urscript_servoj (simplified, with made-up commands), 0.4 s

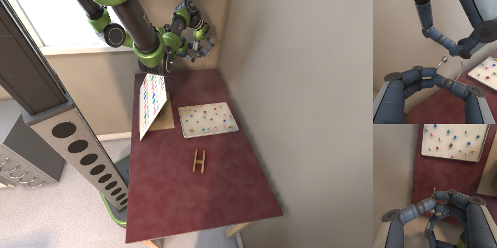R joints -35 23 81 -41 -78 -134, 599 19 255, 9 -19 -98, -96 25 -13, 0, tips 0 -7 129, 12 7 132, -12 6 130. L joints 6 14 66 65 -91 -29, 629 64 231, 63 -77 -14, -72 -51 -47, 0, tips 0 3 128, 12 -6 131, -12 -6 131. Torso joints 784. Base. Camera -38 -600 732, 42 49 -77, 78 -63 2
right: servoj([-0.6105, 0.4039, 1.4186, -0.7195, -1.3626, -2.3433])
right: rq_move(255)
right: set_thumb([0.000, -0.007, 0.129])
right: set_index([0.012, 0.007, 0.132])
right: set_middle([-0.012, 0.006, 0.130])
left: servoj([0.1080, 0.2483, 1.1515, 1.1420, -1.5805, -0.4992])
left: rq_move(255)
left: set_thumb([0.000, 0.003, 0.128])
left: set_index([0.012, -0.006, 0.131])
left: set_middle([-0.012, -0.006, 0.131])
set_torso([0.784])
set_base([0.000, 0.000, 0.0000])

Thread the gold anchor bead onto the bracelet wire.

right: servoj([-0.6055, 0.3932, 1.3946, -0.7220, -1.3323, -2.3233])
right: set_thumb([0.000, -0.006, 0.129])
right: set_index([0.012, 0.003, 0.129])
left: set_thumb([0.000, -0.004, 0.123])
left: set_index([0.012, 0.001, 0.127])
left: set_middle([-0.012, 0.001, 0.127])
set_base([0.000, 0.000, 0.0006])
